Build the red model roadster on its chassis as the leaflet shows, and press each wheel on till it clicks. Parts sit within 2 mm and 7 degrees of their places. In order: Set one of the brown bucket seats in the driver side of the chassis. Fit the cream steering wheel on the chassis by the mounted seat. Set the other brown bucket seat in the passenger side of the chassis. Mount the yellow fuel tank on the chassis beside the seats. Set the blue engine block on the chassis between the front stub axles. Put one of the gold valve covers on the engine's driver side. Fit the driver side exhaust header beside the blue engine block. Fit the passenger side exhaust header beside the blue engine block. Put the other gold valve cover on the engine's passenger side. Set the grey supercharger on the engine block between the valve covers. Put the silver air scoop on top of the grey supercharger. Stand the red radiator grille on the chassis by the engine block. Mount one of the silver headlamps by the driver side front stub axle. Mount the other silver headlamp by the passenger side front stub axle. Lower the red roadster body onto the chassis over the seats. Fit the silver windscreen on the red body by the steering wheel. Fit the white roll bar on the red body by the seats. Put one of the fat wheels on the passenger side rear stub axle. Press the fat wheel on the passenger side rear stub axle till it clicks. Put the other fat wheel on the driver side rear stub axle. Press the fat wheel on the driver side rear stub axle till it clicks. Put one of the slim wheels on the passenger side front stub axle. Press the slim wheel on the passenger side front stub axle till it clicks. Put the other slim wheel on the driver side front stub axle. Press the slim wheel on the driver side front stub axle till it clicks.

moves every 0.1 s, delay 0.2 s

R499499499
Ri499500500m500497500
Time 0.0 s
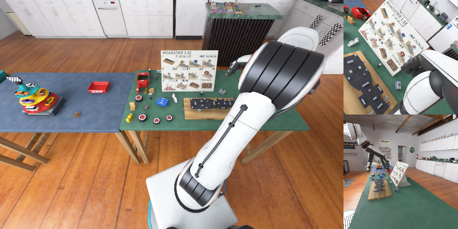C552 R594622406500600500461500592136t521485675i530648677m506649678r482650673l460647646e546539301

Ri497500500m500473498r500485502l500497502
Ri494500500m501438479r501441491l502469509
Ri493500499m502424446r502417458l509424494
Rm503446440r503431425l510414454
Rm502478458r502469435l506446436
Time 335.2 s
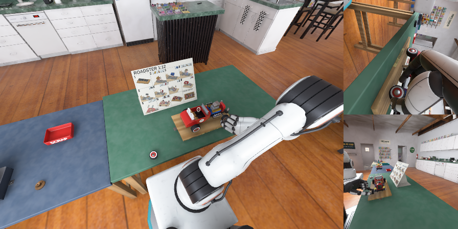C552 R588673371467547582407501463048t519518675i520612677m509562606r486557594l469555585e580559303

Rt502510501
hold
Ri500499500
R499499497
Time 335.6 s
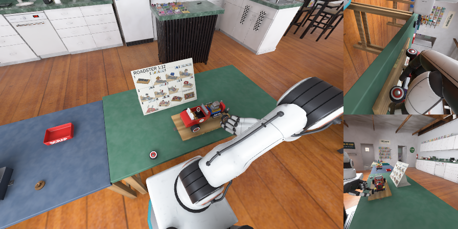C552 R588673371467546582407500463040t521524676i522608678m509562606r486557594l469555585e580559303

R499499489
R497500479
R488500471
R479499468
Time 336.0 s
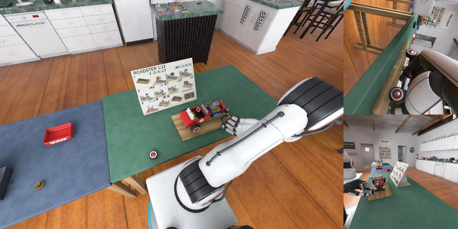C552 R588673367467546582407500463039t521525677i522608678m509562606r486557594l469555585e580558300

R477499469
R480500474
R487500483
R492500490
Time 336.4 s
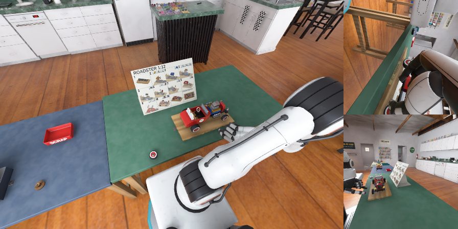C552 R581673354468546583407501463039t521525677i522608678m509562606r486557594l469555585e577553294

R497499495
hold
R499500500500499500500
hold
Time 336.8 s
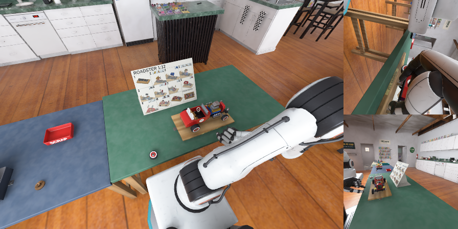C552 R578673350468546582407500463039t521525677i522608678m509562606r486557594l469555585e576552293

hold
B500499500
B502490500
B504476500
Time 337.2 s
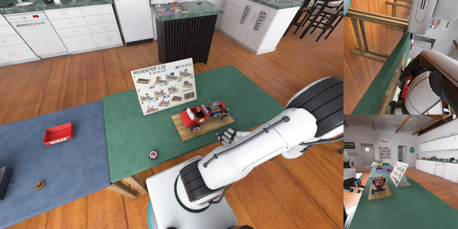C552 R578673350467546582407500462039t521525677i522608678m509562606r486557594l469555585e576552293

B507461499
R502500502 B509451499
B510447499
B509448499
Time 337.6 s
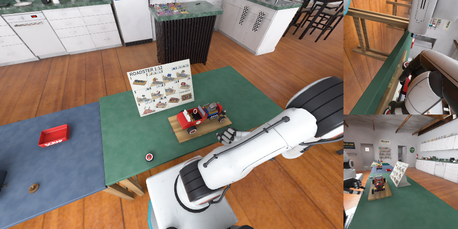C552 R578673350467546583407501463039t521525677i522608678m509562606r486557594l469555585e579552295

B508455499
B506468499
B503484500
hold
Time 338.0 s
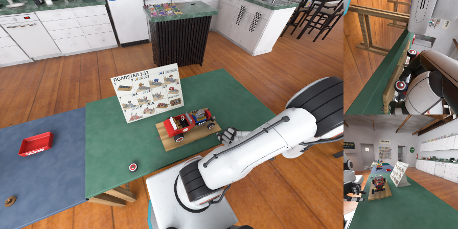C552 R577673350467546582407500462039t521525677i522608678m509562606r486557594l469555585e576552294

hold
hold
hold
hold
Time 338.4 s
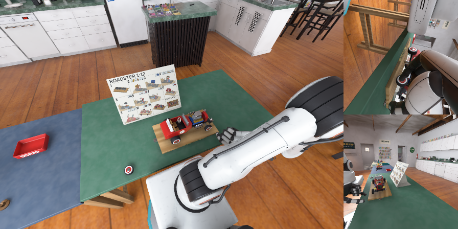C552 R578673350467546582407501462039t521525677i522608678m509562606r486557594l469555585e576552293

hold
R498498499500499500500
R490490497500496500500
R481481494500491499500
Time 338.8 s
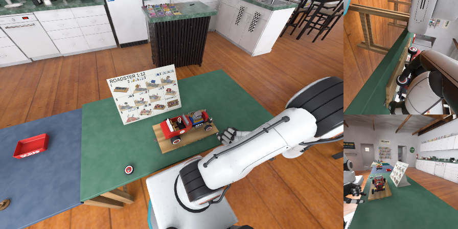C552 R578673350466546582408500462039t521525677i522608678m509562606r486557594l469555585e576552293

R470473490500484498500
R463468487500478498500
R456468486499473499500
R452471485499468499500
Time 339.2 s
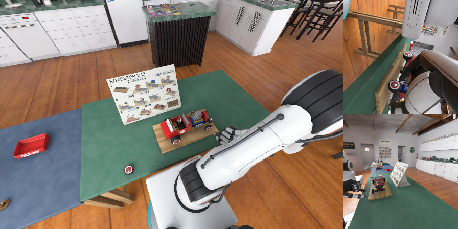C552 R568664346454547575415502447039t521525677i522608678m509562606r486557594l469555585e565545293

R449475485499464498500
R448478486500463498500
R448483487500463499500
R451487488500464499500
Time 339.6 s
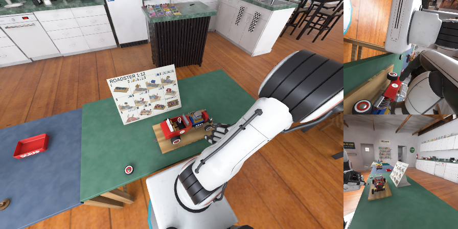C552 R543651337425552541455505411039t521525677i522608678m509562606r486557594l469555585e548538296

R454490488500466498500
R456492489500468498500
R457494490500469499500
R458496490500471499500
